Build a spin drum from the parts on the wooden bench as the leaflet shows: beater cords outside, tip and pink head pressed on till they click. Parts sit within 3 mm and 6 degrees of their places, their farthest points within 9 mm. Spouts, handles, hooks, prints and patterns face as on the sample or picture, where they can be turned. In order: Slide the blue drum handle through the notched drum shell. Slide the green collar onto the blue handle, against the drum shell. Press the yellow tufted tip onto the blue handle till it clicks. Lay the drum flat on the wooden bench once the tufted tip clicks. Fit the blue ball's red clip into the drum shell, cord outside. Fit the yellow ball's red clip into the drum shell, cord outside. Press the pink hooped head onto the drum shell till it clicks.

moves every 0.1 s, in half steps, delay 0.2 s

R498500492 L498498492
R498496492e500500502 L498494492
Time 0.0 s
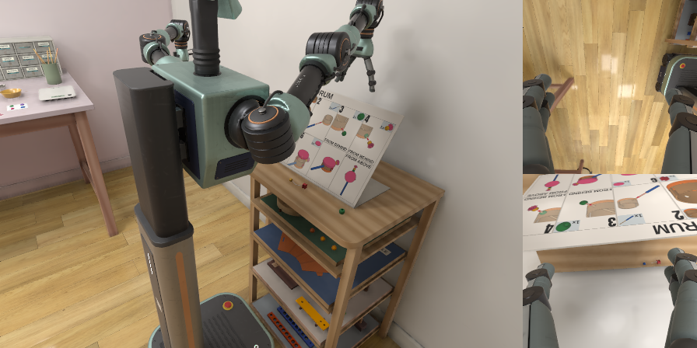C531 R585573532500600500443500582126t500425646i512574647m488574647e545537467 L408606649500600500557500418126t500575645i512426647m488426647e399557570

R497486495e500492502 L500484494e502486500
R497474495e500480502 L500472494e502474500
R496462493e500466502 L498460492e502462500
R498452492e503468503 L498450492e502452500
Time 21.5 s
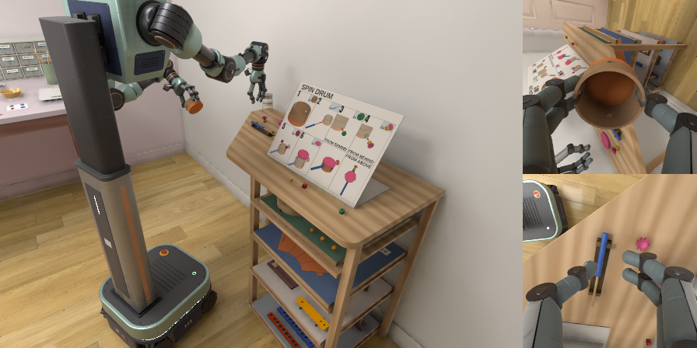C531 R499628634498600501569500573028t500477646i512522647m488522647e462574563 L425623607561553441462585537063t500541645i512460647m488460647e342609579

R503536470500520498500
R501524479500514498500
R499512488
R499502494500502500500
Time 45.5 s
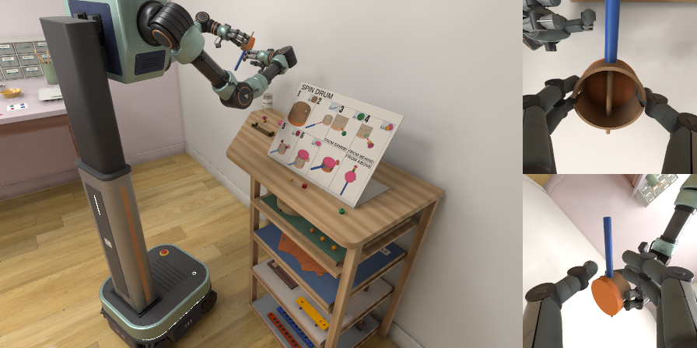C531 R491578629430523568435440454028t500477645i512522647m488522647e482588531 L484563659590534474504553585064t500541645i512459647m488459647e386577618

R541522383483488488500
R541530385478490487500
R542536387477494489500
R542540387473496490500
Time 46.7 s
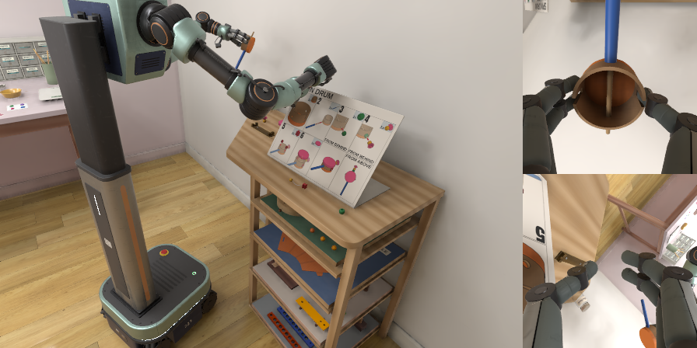C531 R522604554437568537425435491027t500477645i512521647m488521647e500573479 L484563659590534474504553585064t500541645i512459647m488459647e386577618

R548546393467520492500
R549544391469524491500
R550542393470524489500
R552542394470524487500
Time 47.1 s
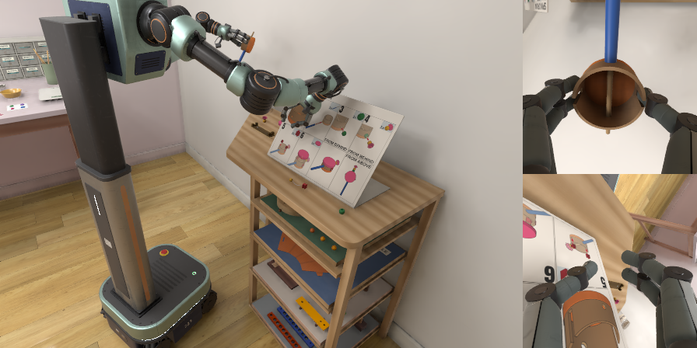C531 R534615530446579528422440519027t500477645i512521647m488521647e501563467 L484563659590534474504553585064t500541645i512459647m488459647e386577618

R552544394471526484500
R552542394473528484500 L498498500
R554540392475528482500
R552538392476526479500
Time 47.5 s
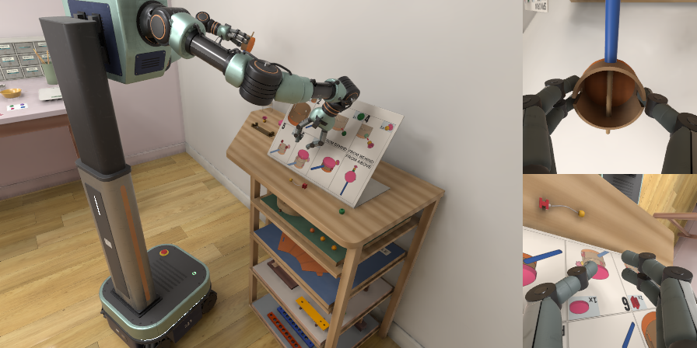C531 R547625507459589520423455545027t500477645i512521647m488521647e501555460 L484563659590534474504553585064t500541645i512459647m488459647e386577618

R551538390478526479500
R551536389480528476500
R546532388481526474500
R544528388483524473500
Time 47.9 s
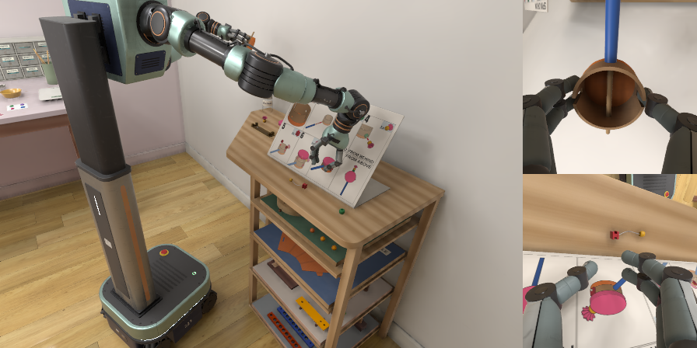C531 R559635483477597512429475566027t500477645i512521647m488521647e500550457 L485563659590534474504553585064t500541645i512459647m488459647e386577618

R538522402486522477500
R531520416487518481500
R522514439490514484500t500501500
R512510458493510487500
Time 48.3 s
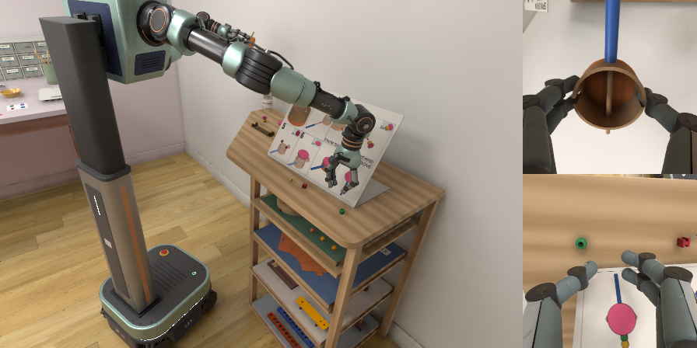C531 R569641461495600503439494579027t500477645i512521647m488521647e499549455 L485563659590534474504553585064t500541645i512459647m488459647e386577618

R504502476
hold
hold
hold
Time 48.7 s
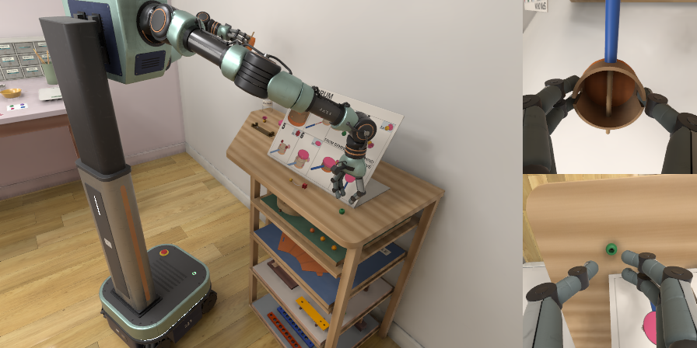C531 R572642455500600500442500582026t500478645i512521647m488521647e499550455 L485563659590534474504553585064t500541645i512459647m488459647e386577618

hold
hold
R492496502 L494498500
hold
hold
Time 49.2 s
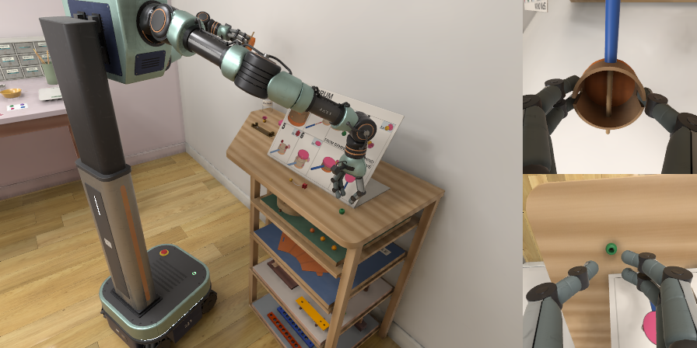C531 R571642456500600500442500582026t500478645i512521647m488521647e499550455 L484563659590534474504552585064t500541645i512459647m488459647e386577618

R494494500
hold
R496496499
R496508499
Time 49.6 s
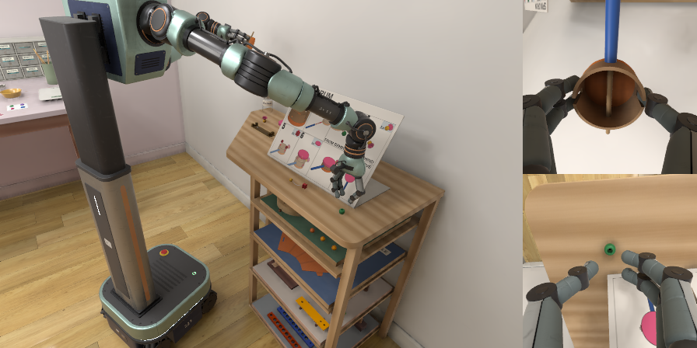C531 R571642456500600500442500582026t500478645i512521647m488521647e499549454 L484563659590534474504553585064t500541645i512459647m488459647e385577618

R495520497
R493534496
R495540495
R495538497
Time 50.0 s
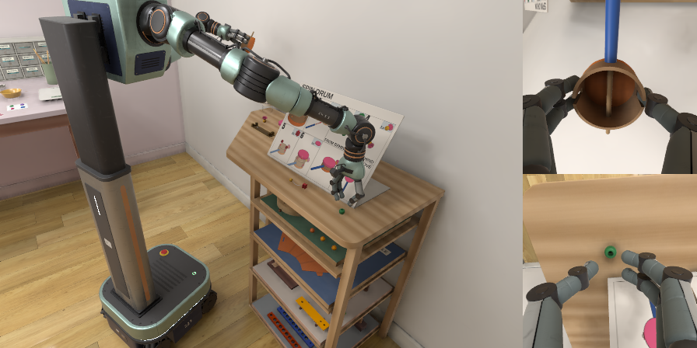C531 R571647455500600500442500582026t500478645i512521647m488521647e498556456 L484563659590534475504553585064t500541645i512459647m488459647e385577618

R496528499
R494522500
R494516500
hold
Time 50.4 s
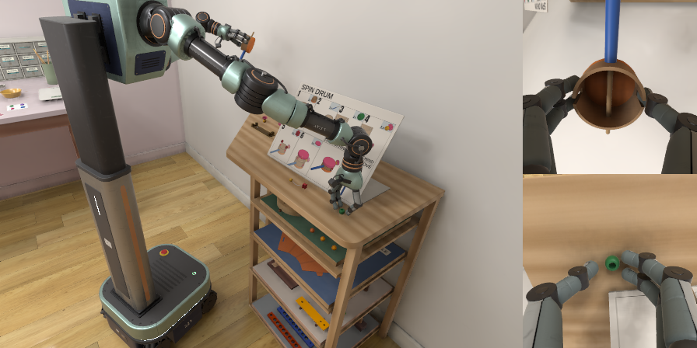C531 R571654455500600500442500582026t500478645i512521647m488521647e498563462 L484563659590534475504553585064t500541645i512459647m488459647e385577618

R496500499
hold
hold
hold
